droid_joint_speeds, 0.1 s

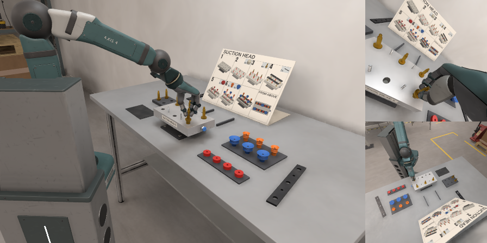R joints 63 -11 129 25 0, 263 -364 120, 0 0 -100, 46 -89 0, 3, tips 16 38 124, 24 56 126, 7 56 125. Torso joints 480. Base. Camera -639 -385 511, 90 4 -43, 4 -100 -1

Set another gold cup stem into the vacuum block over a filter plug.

[-0.01, 0.02, 0.10, -0.12, 0.01, 1.00, 0.000, 0.000, 0.000, 0.000, 0.000, 0.000, 0.000, 0.000, 0.000, 0.000, 0.000, 0.000, 0.00]
